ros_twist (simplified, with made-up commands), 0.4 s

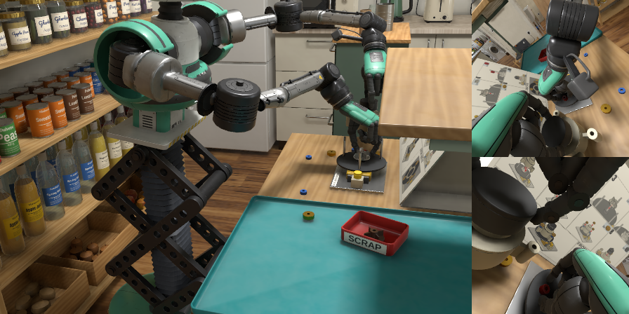R 574 24 52, 5 -10 -99, 100 -3 5, 12, tips 15 27 124, 15 66 126, 6 43 74, -10 41 66, -21 39 60. L 566 146 150, 0 0 -100, -27 96 0, 27, tips 15 -18 124, 15 -75 125, 6 -45 63, -10 -43 56, -22 -42 51. Base. Camera 685 -1207 558, -33 86 -39, 94 34 -5

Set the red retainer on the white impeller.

right_twist: {linear: {x: 0.001, y: 0.002, z: 0.000}, angular: {x: 0.00, y: 0.00, z: 0.00}}
right_gripper: {position: 0.005}
right_thumb: {thumb_x: 0.000, thumb_y: 0.013, thumb_z: 0.000}
right_index: {index_x: 0.000, index_y: -0.016, index_z: 0.000}
right_middle: {middle_x: 0.000, middle_y: 0.000, middle_z: 0.000}
right_ring: {ring_x: 0.000, ring_y: 0.000, ring_z: 0.000}
right_little: {little_x: 0.000, little_y: 0.000, little_z: 0.000}
left_twist: {linear: {x: 0.000, y: 0.000, z: 0.000}, angular: {x: 0.00, y: 0.00, z: 0.00}}
left_gripper: {position: 0.012}
left_thumb: {thumb_x: 0.000, thumb_y: 0.000, thumb_z: 0.000}
left_index: {index_x: 0.000, index_y: 0.000, index_z: 0.000}
left_middle: {middle_x: 0.000, middle_y: 0.000, middle_z: 0.000}
left_ring: {ring_x: 0.000, ring_y: 0.000, ring_z: 0.000}
left_little: {little_x: 0.000, little_y: 0.000, little_z: 0.000}
cmd_vel: {linear: {x: 0.000, y: 0.000}, angular: {z: 0.000}}
